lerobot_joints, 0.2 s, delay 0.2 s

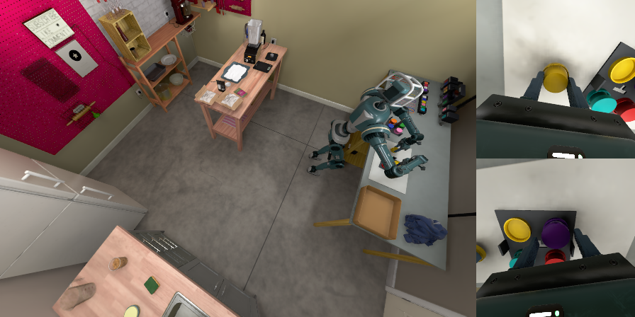R joints 76 67 -85 109 -97 85 -132, 420 -319 58, 0 1 -100, -10 -99 -1, 69. L joints 73 -3 -81 76 72 -93 67, 433 -100 48, -1 -2 -100, -17 -99 2, 45. Torso joints 402. Base. Camera -783 -1209 1476, -15 39 -91, 96 28 -4
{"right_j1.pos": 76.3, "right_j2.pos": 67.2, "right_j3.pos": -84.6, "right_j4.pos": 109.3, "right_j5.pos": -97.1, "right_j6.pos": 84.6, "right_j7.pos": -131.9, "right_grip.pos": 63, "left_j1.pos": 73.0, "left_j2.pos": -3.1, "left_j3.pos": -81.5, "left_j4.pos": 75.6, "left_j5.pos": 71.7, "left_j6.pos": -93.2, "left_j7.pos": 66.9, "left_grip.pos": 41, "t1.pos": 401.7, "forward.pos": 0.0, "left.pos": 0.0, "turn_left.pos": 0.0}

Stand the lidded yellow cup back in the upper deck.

{"right_j1.pos": 77.9, "right_j2.pos": 67.9, "right_j3.pos": -80.1, "right_j4.pos": 103.7, "right_j5.pos": -81.3, "right_j6.pos": 88.1, "right_j7.pos": -138.0, "right_grip.pos": 63, "left_j1.pos": 71.7, "left_j2.pos": 5.7, "left_j3.pos": -77.3, "left_j4.pos": 90.8, "left_j5.pos": 67.7, "left_j6.pos": -85.0, "left_j7.pos": 71.1, "left_grip.pos": 35, "t1.pos": 401.0, "forward.pos": 0.1, "left.pos": 0.2, "turn_left.pos": 0.0}
